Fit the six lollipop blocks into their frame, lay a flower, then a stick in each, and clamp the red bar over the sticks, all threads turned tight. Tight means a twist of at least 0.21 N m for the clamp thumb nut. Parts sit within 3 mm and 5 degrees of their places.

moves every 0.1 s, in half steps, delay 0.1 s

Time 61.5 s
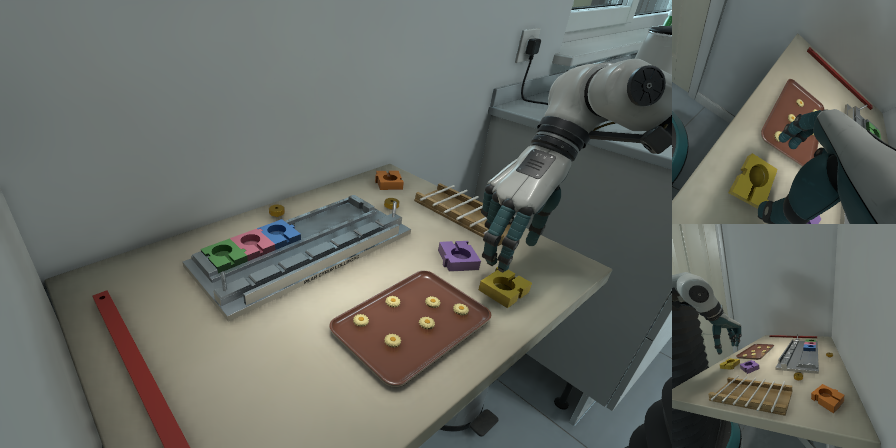C532 R565591374500600500422500437072t515503624i524590625m506590625r490540566l479539559e657556370

R499536498
hold
hold
hold
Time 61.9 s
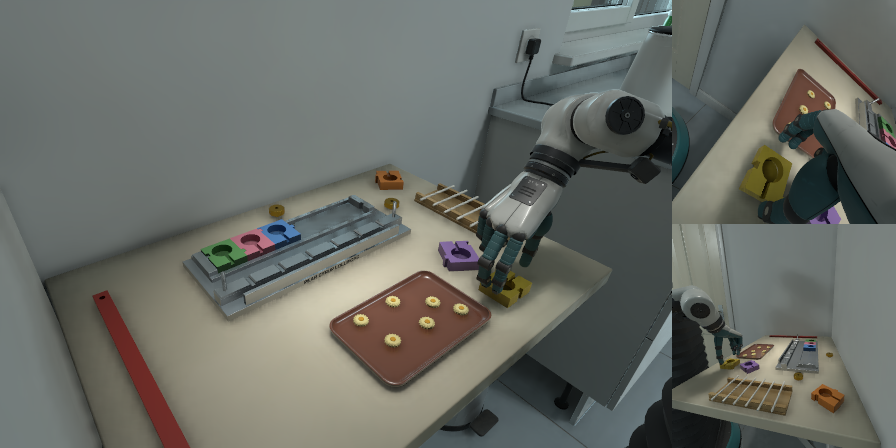C532 R565597374500600500422500437072t515503624i524590625m506590625r490540566l479539559e657557367

R499498498499500498500
R499502498t500504500i500495500m500495500
R497518499
R498532501t500504500i500495500m500495500
R500526500t500504500i500495500m500495500
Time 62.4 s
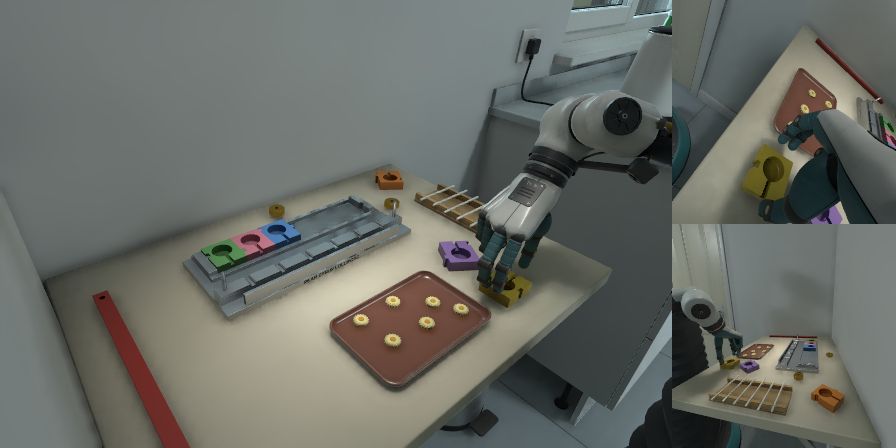C532 R565600374500600500422500437064t515506624i524585625m506586625r490540566l479539559e656558365

Rt500504500i500495500m500495500
Rt500504500i500495500m500495500
R499498498t500504500i500495500m500495500
Rt500499500i499500500m500495500
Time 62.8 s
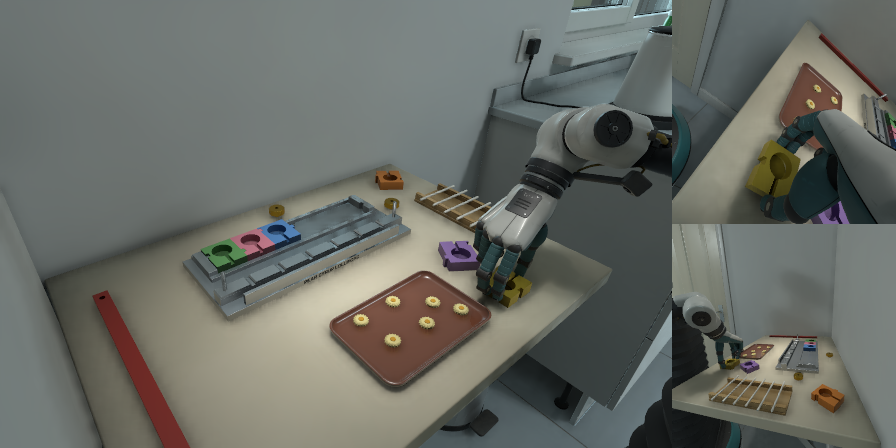C532 R566602374500600500422500437056t515510625i524580625m506581626r490540566l479539559e656558365

Rt501507500i499497500m500497499r500500499
Rt501517498i499493499m500494498r500500497l500500497
Rt502524497i499490499m500492498l501500497
Rt501522497m500491498r500500497
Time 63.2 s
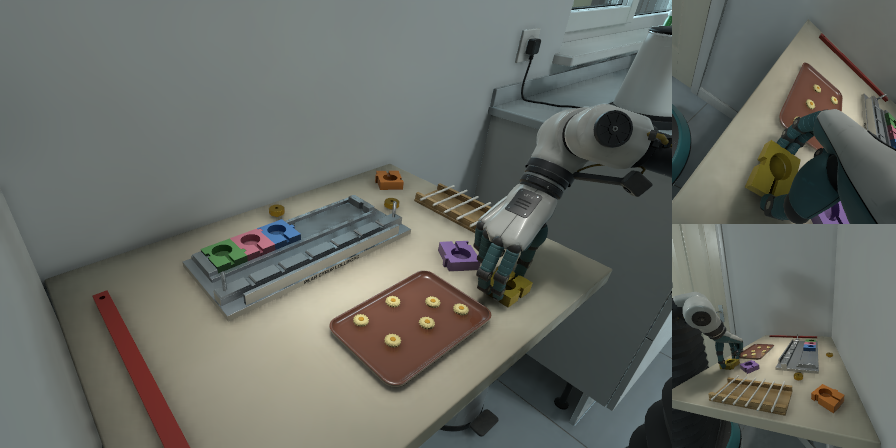C532 R566602374500600500422500437053t515512624i523579625m506579625r490540564l479539557e656558365

R499494498t501523496i499487498m500488497r500500497l501501498
R497472499r500500497l501500498
R496448501500502500500r500500497l500500498
R487432509500512500500r500500497l500500498
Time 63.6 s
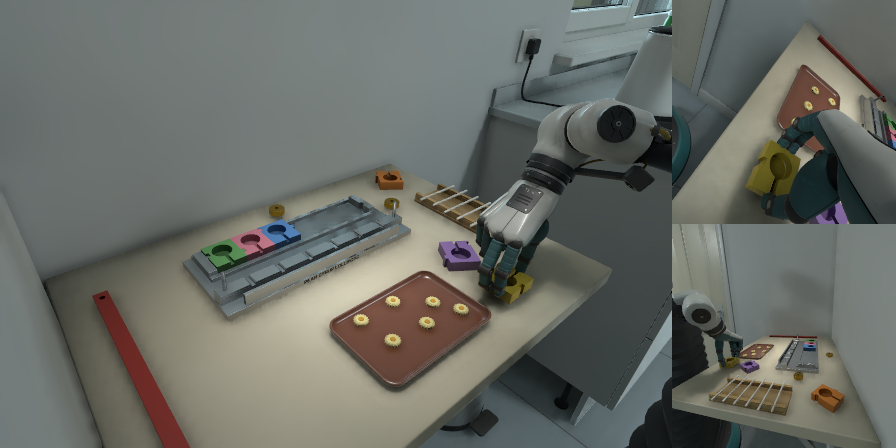C532 R565597375500600500422500437052t515512624i524579625m507579625r490540561l479539555e657557368

R479434519500522500500
R466444535500536500500r500501497l500501498
R455458548499548503500
R446472559499558503500
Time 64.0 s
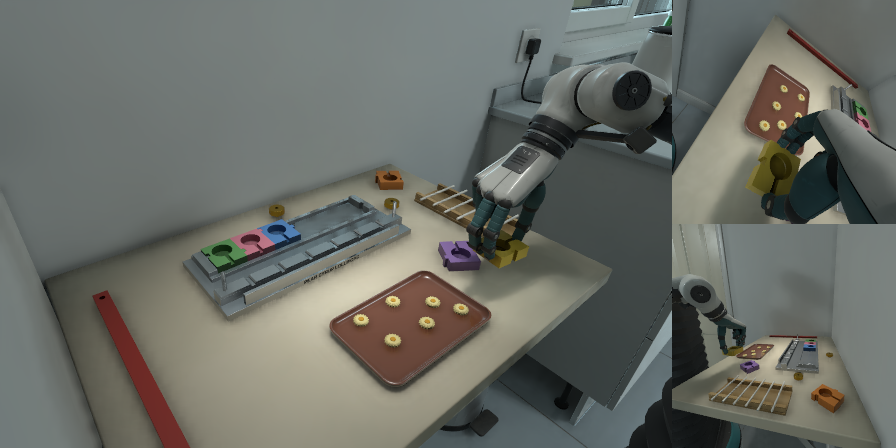C532 R559586381500600499409499458052t515512624i524579625m507579625r490541557l479540552e655555374

R442484564499562503500t502523497r499501499l500501499
R436492570499568503500
R435496571502572503500
R433498572502574503500m499489498r500502499
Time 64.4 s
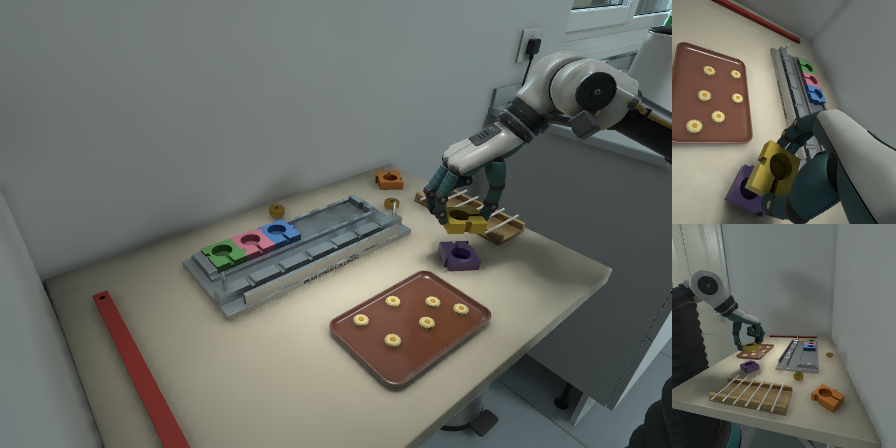C532 R547584396497600499400497503052t515511624i524578625m507579625r490541557l478541551e643559369

R433498572504574502500
R434498574504572502500
R435500571504572502500
R435500571504574502500
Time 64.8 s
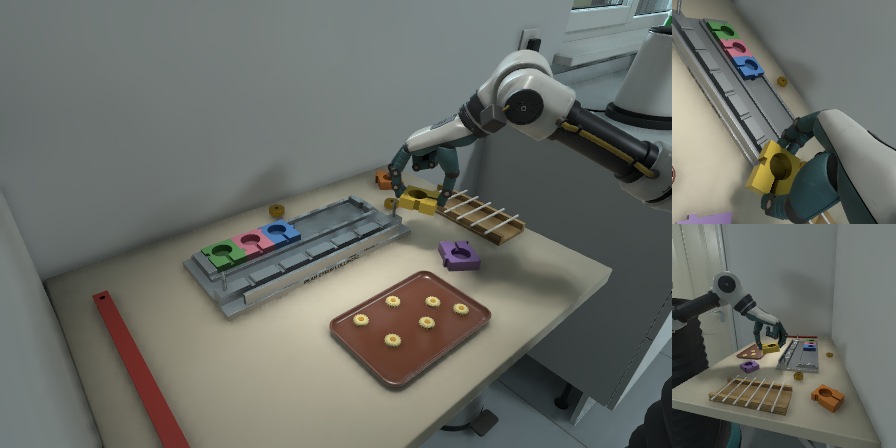C532 R533584411496600502415495553052t515511624i523578625m506579625r490543556l478541551e623561362

R435498568504570502500
R446496559503560501500
R460498544504544499500
R480498521504524499500
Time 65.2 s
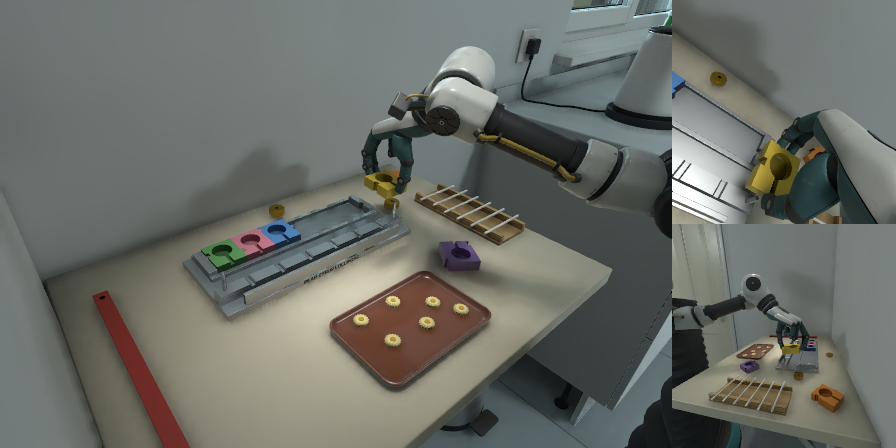C532 R522584424496600505444494583052t515511624i523578625m506579625r490543556l478541551e604556361

hold
R502496496500502500500
hold
hold
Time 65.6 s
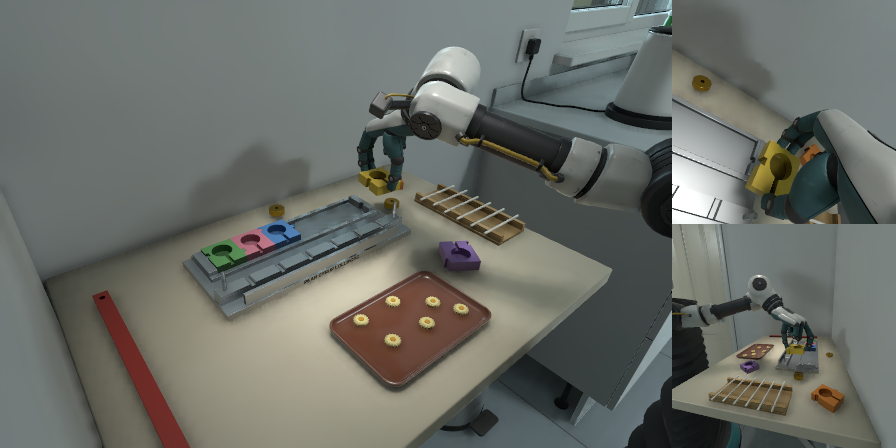C532 R521584425497600505448494585052t515511624i523578625m506579625r490543556l478541551e602555360

B501500501
B507502508
B517505520
B527509532
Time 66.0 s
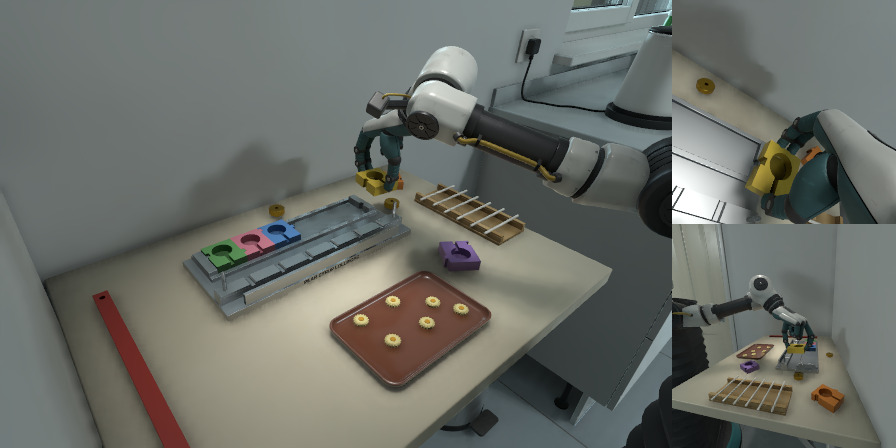C532 R516584423496600505445493583052t515511624i523578625m506579625r490543556l478541551e598555360

B533511537
B532511536
B524507527
R509494500 B512504514
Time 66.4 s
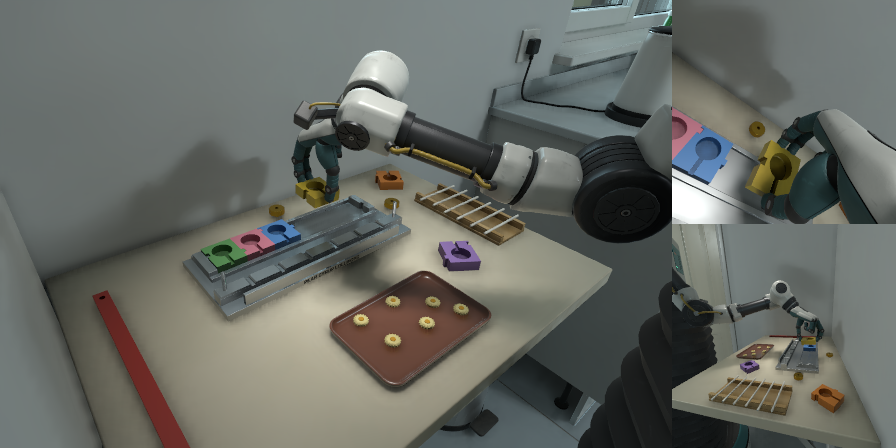C532 R488585411497600505437494578052t515511624i523578625m506579625r490543556l478541551e578555357

hold
hold
hold
hold
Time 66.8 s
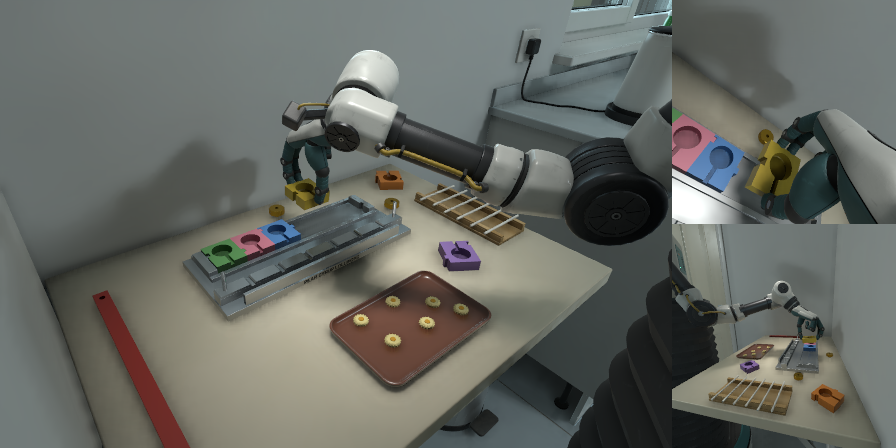C532 R490584411496600505437493577052t515511624i523578625m506579625r490543556l478541551e578555358

hold
hold
hold
hold
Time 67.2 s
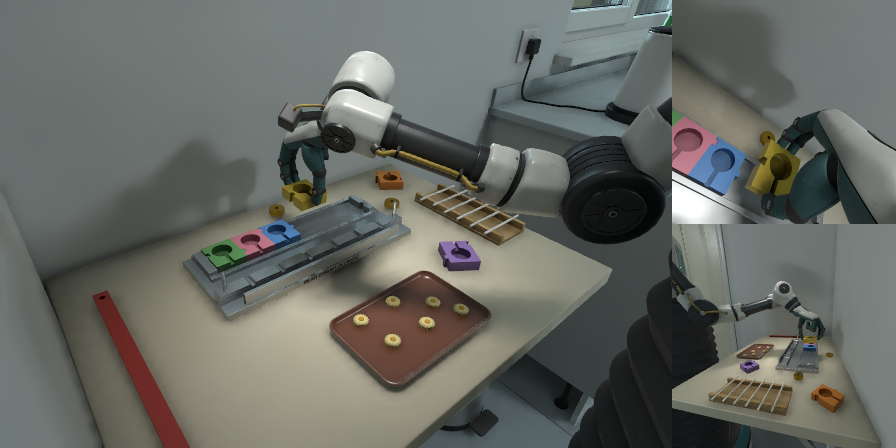C532 R488585411496600505437494577052t515511624i523578625m506579625r490543556l478541551e577555357

hold
R505516497
R504540496501500502500
R506552495
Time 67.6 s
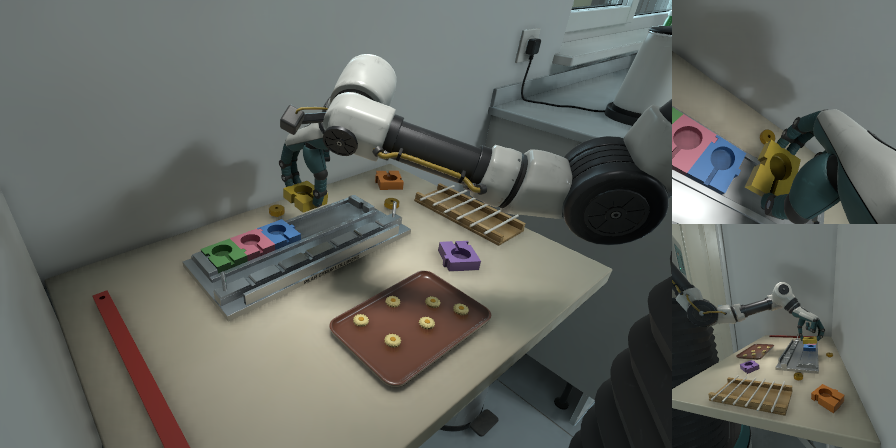C532 R489589411496600505437493577052t515511624i523578625m506579625r490543556l478541551e578556357

R504546496503500501500
R505536497
R504526496
R504510496
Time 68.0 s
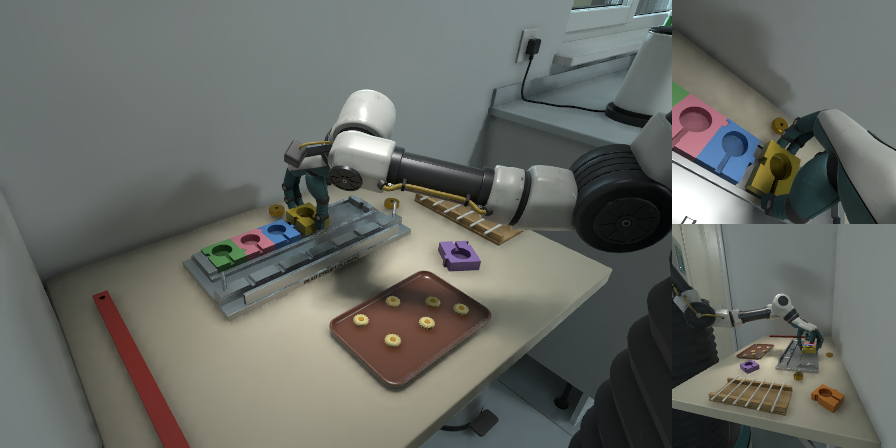C532 R490597411496600506437492577052t515511624i523578625m506579625r490543556l478541551e580557356

R504502494
R503500496496500497500
R501502497492500493500
R499502498489500492500
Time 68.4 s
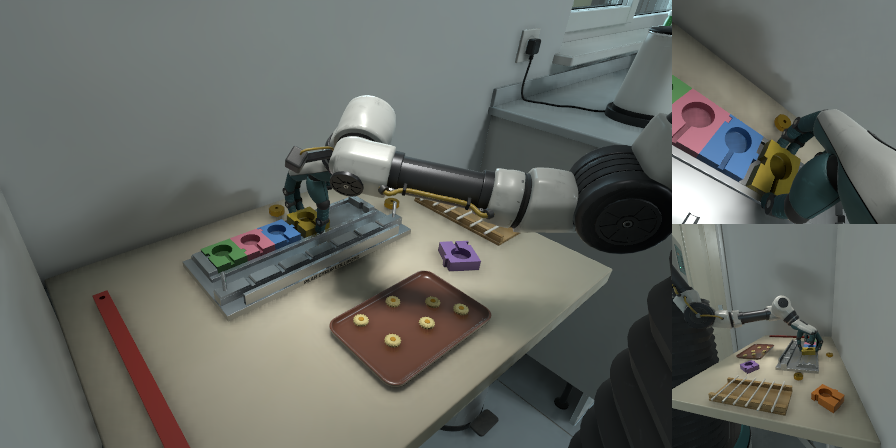C532 R490598410497600504437495578052t515512624i523579625m506579626r490543556l478541551e579556356

R496502497493500495500
R496500496496500497500
R496496496
R497496495
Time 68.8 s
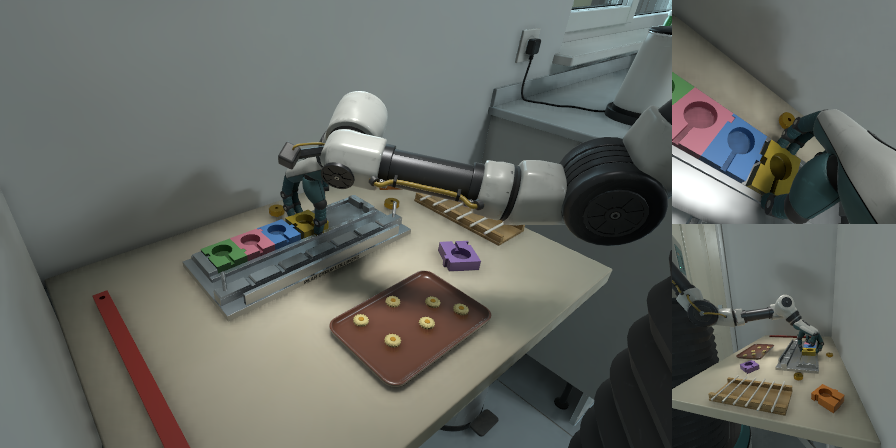C532 R489599410500600500437500578052t515512624i523579625m506579625r490543556l478541551e577555357

R497496495t500523496
hold
R500496496
hold
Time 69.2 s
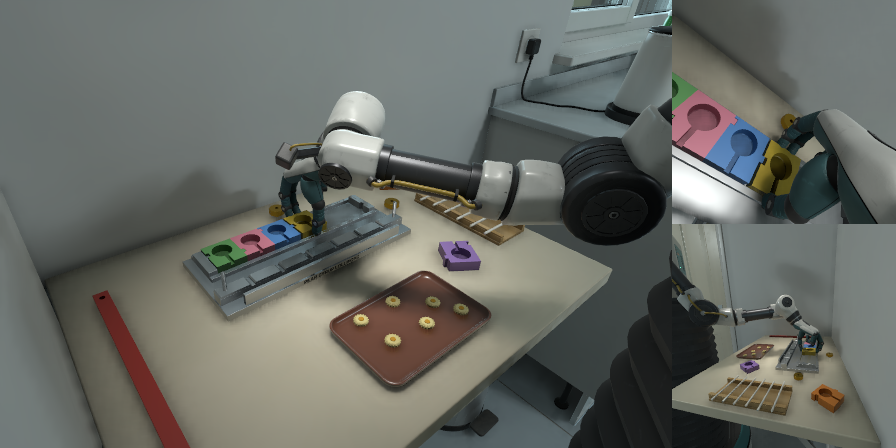C532 R488599410500600500437500578052t514512624i523579625m506579625r490543556l478541551e577555356

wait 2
Rt501512499i500494500m500494499
R501494497t501500500i500499500m500499500
R501492497t500498500i500502500m500502500
R501488497t500496500i500504500m500504500
